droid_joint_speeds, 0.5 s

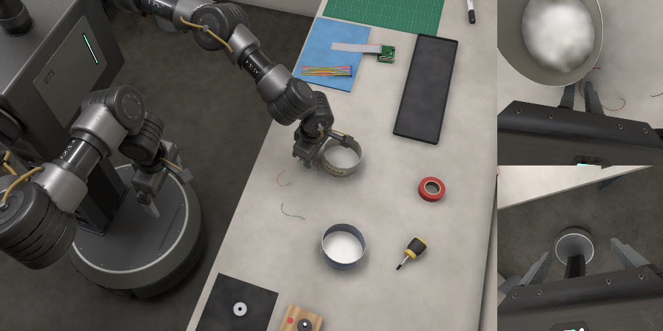R joints 116 27 -94 124 -84 24 -172, 424 -168 176, 0 0 -100, 0 -100 0, 110. L joints 98 -10 -143 38 -56 46 -47, 685 100 12, 0 0 -100, -27 -96 0, 18. Torso joints 680. Camera 817 -546 1088, -23 46 -86, 94 34 -6

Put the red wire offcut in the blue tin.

[0.00, 0.00, 0.00, 0.00, 0.00, 0.00, 0.00, 0.00, 0.00, 0.00, 0.01, 0.00, 0.00, -0.01, 0.00, 0.89, 0.000]
